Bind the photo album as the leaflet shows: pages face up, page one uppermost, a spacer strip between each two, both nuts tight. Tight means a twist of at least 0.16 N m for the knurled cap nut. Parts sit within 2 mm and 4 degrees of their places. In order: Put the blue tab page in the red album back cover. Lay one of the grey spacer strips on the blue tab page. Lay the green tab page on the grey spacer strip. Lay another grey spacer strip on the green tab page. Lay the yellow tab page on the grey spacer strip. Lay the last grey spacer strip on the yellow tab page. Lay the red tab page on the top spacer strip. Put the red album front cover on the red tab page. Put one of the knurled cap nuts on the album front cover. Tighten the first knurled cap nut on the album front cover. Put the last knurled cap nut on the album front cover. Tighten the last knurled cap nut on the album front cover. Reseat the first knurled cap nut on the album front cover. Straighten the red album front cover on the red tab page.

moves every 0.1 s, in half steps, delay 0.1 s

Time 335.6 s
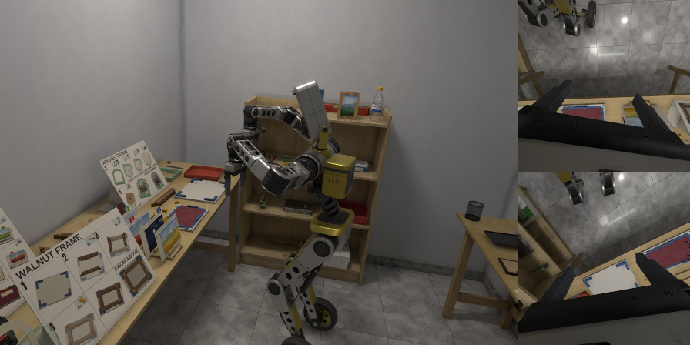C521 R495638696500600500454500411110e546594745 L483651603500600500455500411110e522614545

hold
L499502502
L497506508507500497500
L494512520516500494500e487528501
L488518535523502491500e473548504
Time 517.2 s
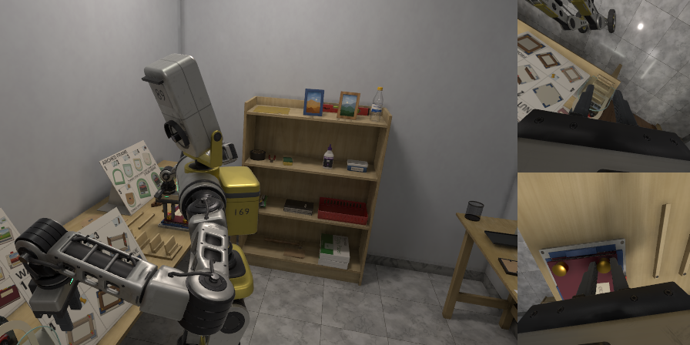C521 R406701629501600500402501520024e471616623 L415636393498596526506526404036e485604373

R500502500502608501500e509530489
R500502500500608500500
R502502501500610500500e509526489
R502502501502610501500
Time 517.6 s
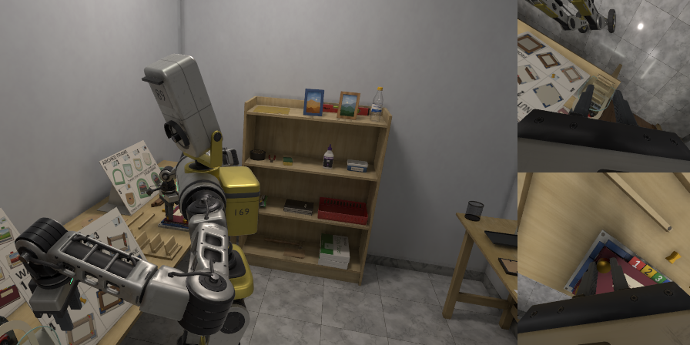C521 R406701629501600500449500586024e473622622 L415636394498596526506526404036e484604373

R500502500502608501500e503510495
R500502500500608500500
R500502500500608500500e503500499
R501502498500608500500
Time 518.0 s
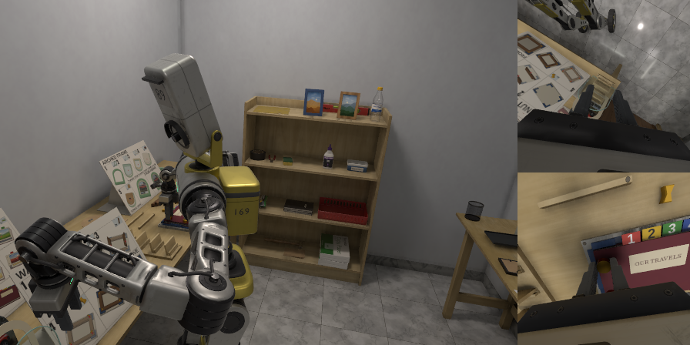C521 R406701629500600500530500596024e474625620 L415636394498596526506526404036e485603373

R501502498500608500500e499496502
R501502498500608500500
R501502498500608500500
R501502498500610500500e499496502
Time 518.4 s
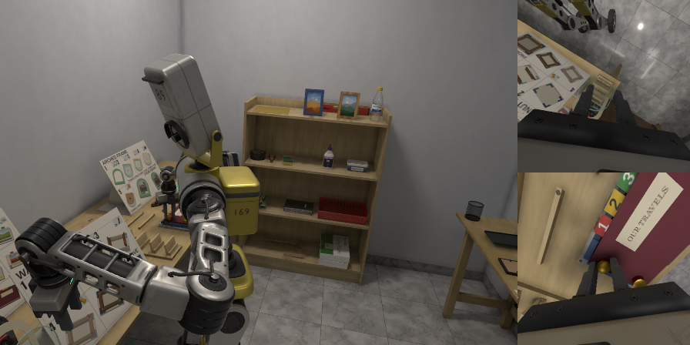C521 R406701629500600500585500552024e474625620 L415636394498596526506526404036e485604373

R501502498500610500500
R501502498500608500500e499498502
R501502498500608500500
R500502500500608500500e499496502
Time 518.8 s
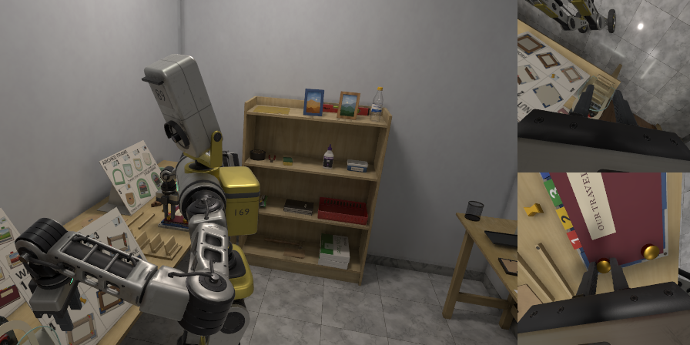C521 R406701629500600500592500462024e475625620 L415636394498596526506526404036e485604373

R500502500500606500500
R500502500500598500500
R498502499500582500500
R498502499500548500500
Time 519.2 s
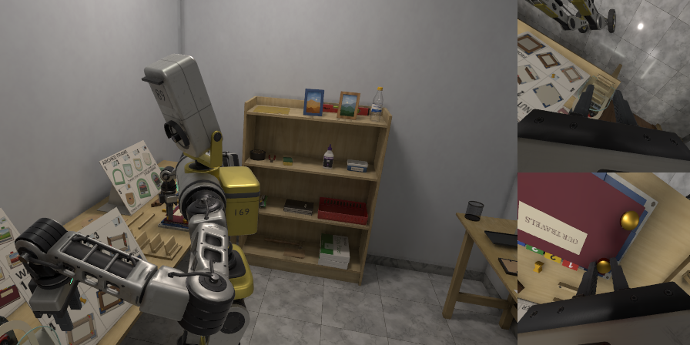C521 R406701629501600500540500408024e475626620 L415636393498596526506526404036e484604373

hold
hold
hold
R500502500500466500510e502496501
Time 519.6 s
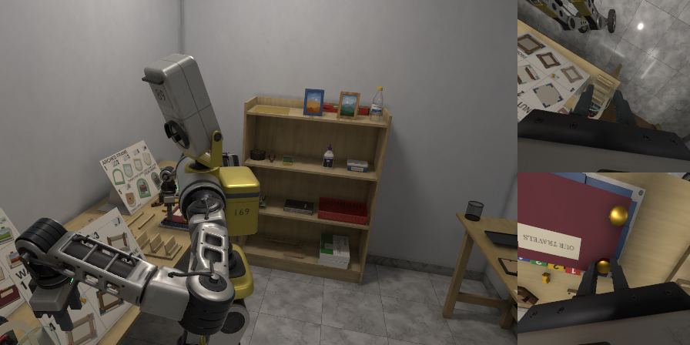C521 R406701629501600500527500404024e475627619 L415636394498596526506526404036e484604373

R500502500500430500507
R498500499500408500500e496478509
R498498499499398502500
R499500502499394502500e494476508
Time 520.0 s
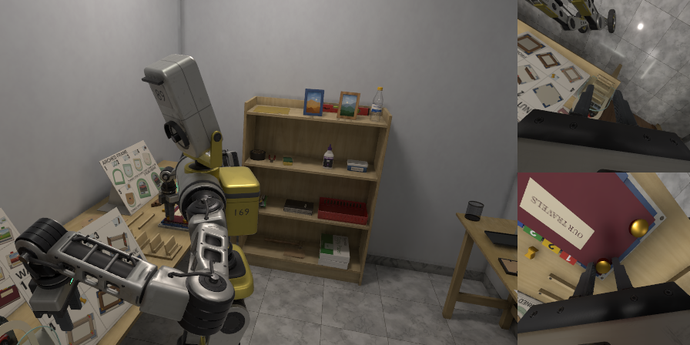C521 R406701629500600500573500432031e474624621 L415636394498596526506526404036e484604373

R499500502500392500500
R500500500500392500500e492474509
R500500500500394500500e494484506
R500500500500394500500
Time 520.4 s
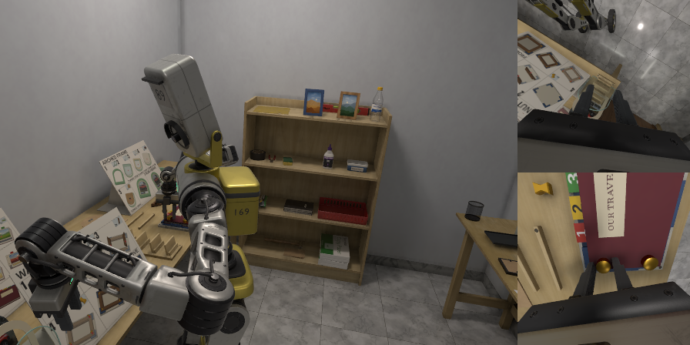C521 R406701629500600500600500507031e472618623 L415636394498596526506526404036e484604373

R500500500500394500500e490476508
R500500500500394500500e491480506
R500498500500394500500e492484504
R500500500500394500500e492484504
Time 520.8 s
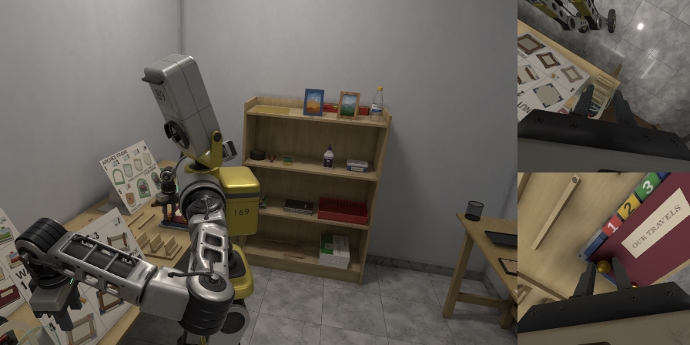C521 R406701629500600500563500577031e470614624 L415636394498596526506526404036e484604373

R500500500500394500500e492484504
R500500500500394500500e492484504
R500500500498392499500e491490503
R500500500498392499500
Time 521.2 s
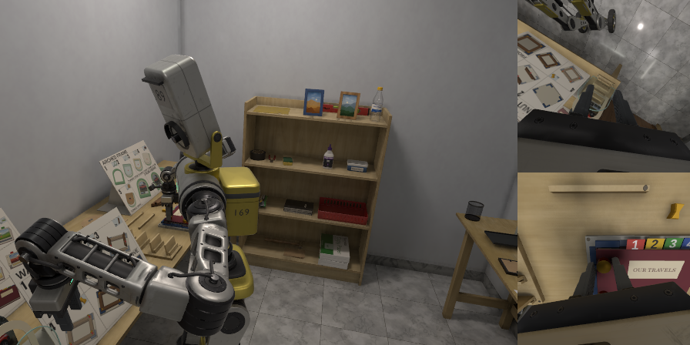C521 R406701629500600500487500599031e468610625 L415636394498596526506526404036e484604373

R500500500500394500500e491486503
R500500500500394500500
R500500500500394500500e493488503
R500500500500394500500
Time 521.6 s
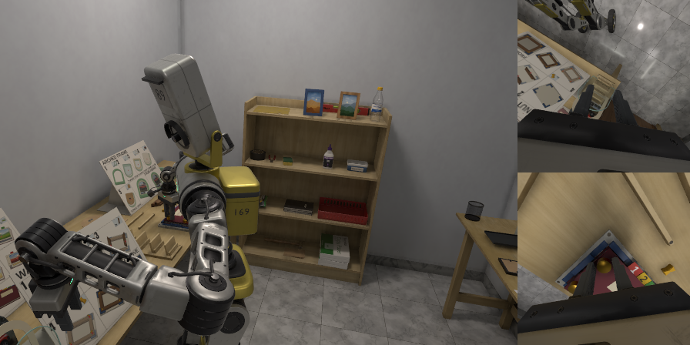C521 R406701629501600500419500558031e466607626 L415636393498596526506526404036e485604373

R500500500500394500500e494490501
R500500500500392500500e494494501
R499500502500392500500
R502500501498394499500e492492502
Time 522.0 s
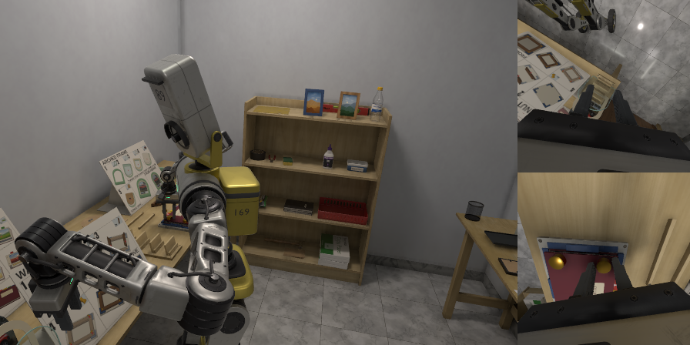C521 R406701629500600500402500480031e465605626 L415636394498596526506526404036e484604373

R500500500498396499500
R500500500500406500500e494496501
R500500500500420500500
R500500500500452500500
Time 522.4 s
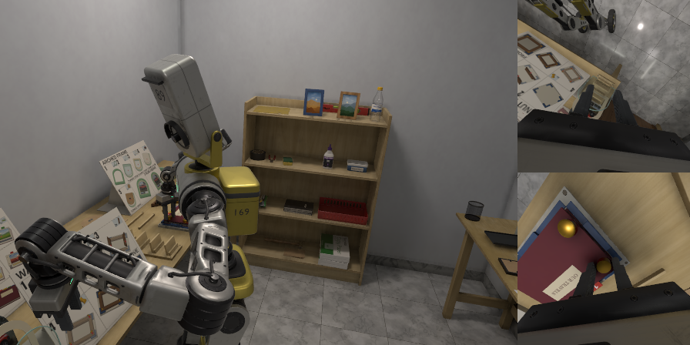C521 R406701629500600500442500419031e464603627 L415636394498596526506526404036e484604373

hold
hold
hold
R500500500500534500469e503506499
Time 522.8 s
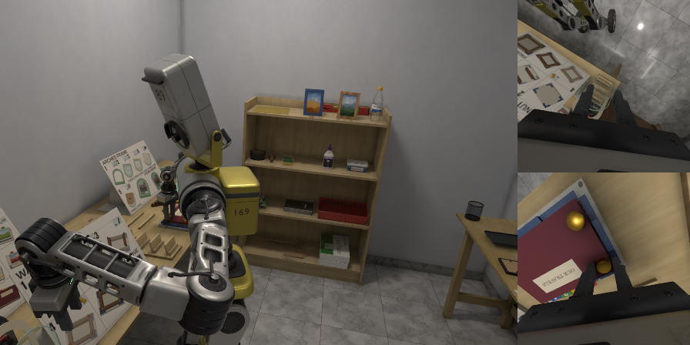C521 R406701629500600500453500411031e463602627 L415636394498596526506526404036e484604373

R500500500500572500500
R500500500500592500500e510512499
R500500500500602500500
R500500500500608500500e506506499
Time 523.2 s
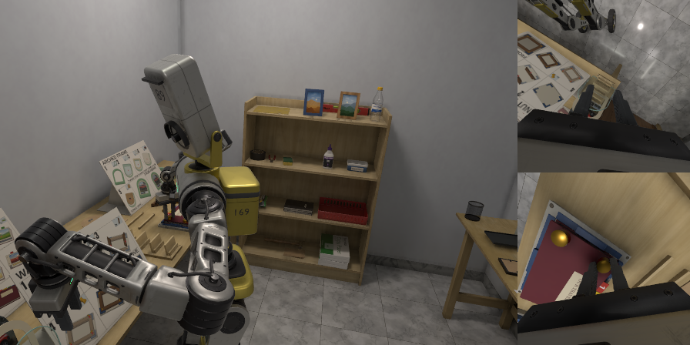C521 R406701629500600500414500449024e464604627 L415636394498596526506526404036e484604373

R500500500500608500500e509510497
R500500500500608500500
R500500500500608500500e507510497
R500500500500610500500
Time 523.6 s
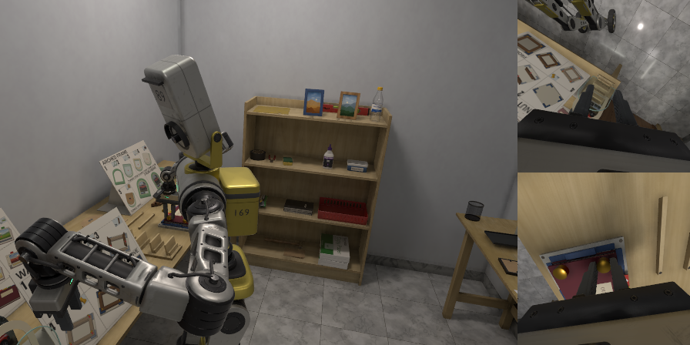C521 R406701629500600500404500529024e465606626 L415636394498596526506526404036e484604373

R500500500500610500500e507514497
R500500500500608500500
R500500500500608500500e509514497
R500500500500608500500e511520495
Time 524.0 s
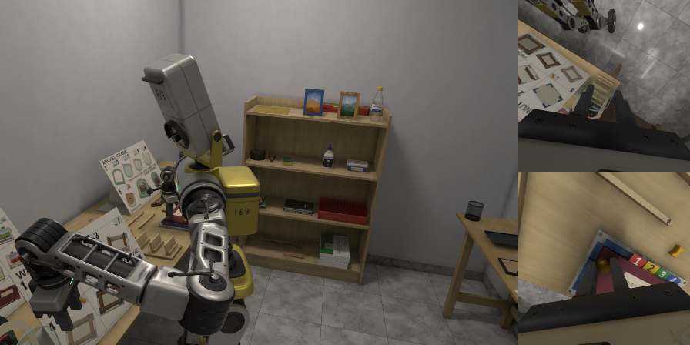C521 R406701629500600500457500590024e467608626 L415636394498596526506526404036e485604373

R500500500500608500500
R500500500500608500500e507512497
R500500500501608498500e511520495
R500500500501608498500
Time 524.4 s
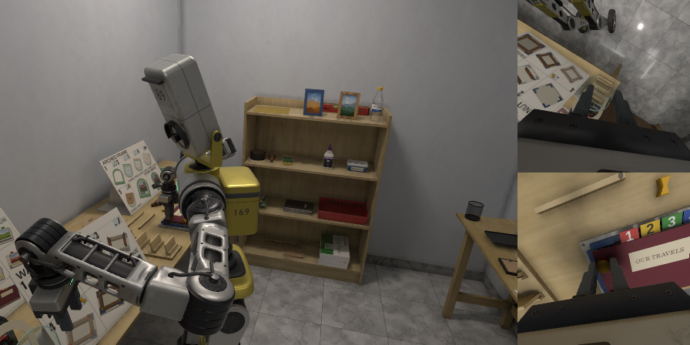C521 R406701629500600500538500593024e469611625 L415636393498596526506526404036e485604373

R500500500502608501500e509518494
R500500500502608501500
R500500500500608500500e509520494
R500500500500610500500
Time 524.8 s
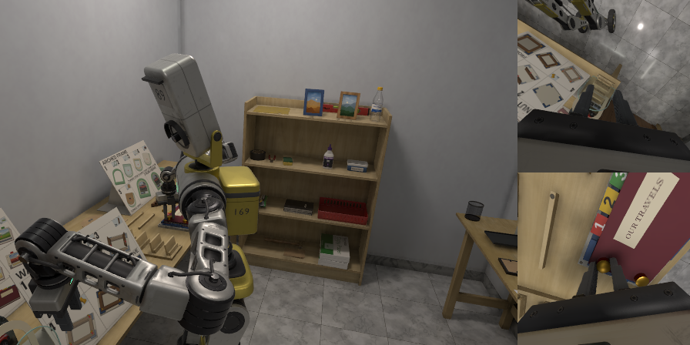C521 R406701629500600500594500535024e471616624 L415636394498596526506526404036e485603373

R502500501500610500500e507522493
R502500501500608500500e509528489
R502500501500608500500
R500500500500608500500e507526490
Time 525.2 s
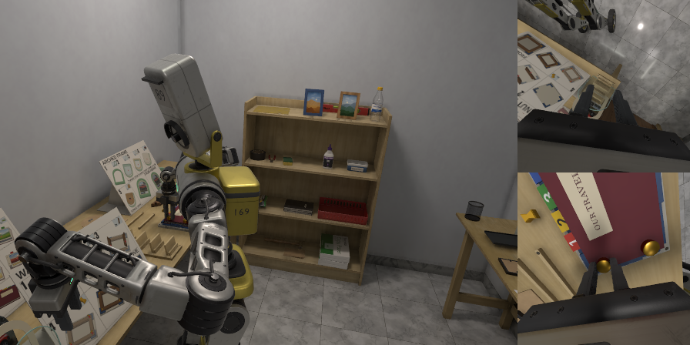C521 R406701629500600500593500463024e473621622 L415636394498596526506526404036e484604373

R500500500500606500500
R500500500500596500500e508528488
R500500500500580500500
R500500500500548500500
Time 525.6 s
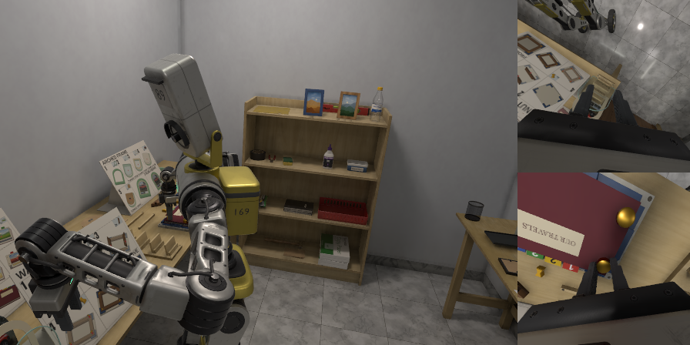C521 R406701629500600500533500405024e475626620 L415636394498596526506526404036e485604373

hold
R500500500500502500500
hold
hold
R500500500500466500510e498494503
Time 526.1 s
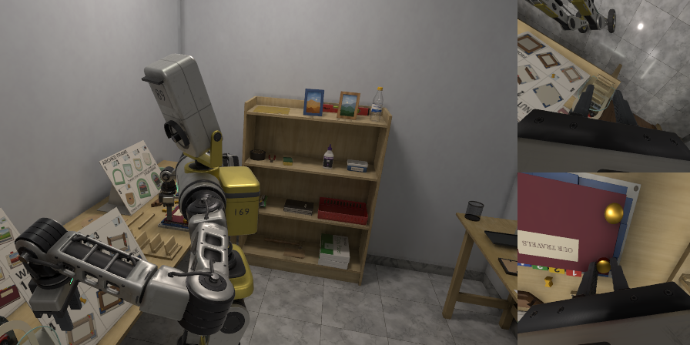C521 R406701629500600500519500402024e475628619 L415636394498596526506526404036e485604373

R500500500500430500507
R500500500500408500500e496476509
R500500500500396500500
R500500500500392500500e493474510
